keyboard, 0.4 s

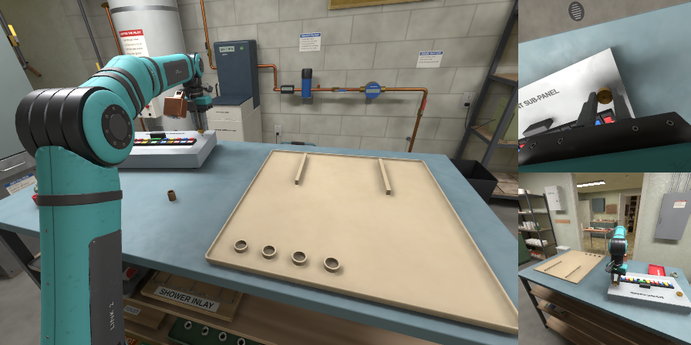R -248 287 902, 0 100 0, 96 0 -27, 27. Base. Camera 1268, -3 49 87, 100 6 0

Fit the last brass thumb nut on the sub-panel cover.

> f9 x27
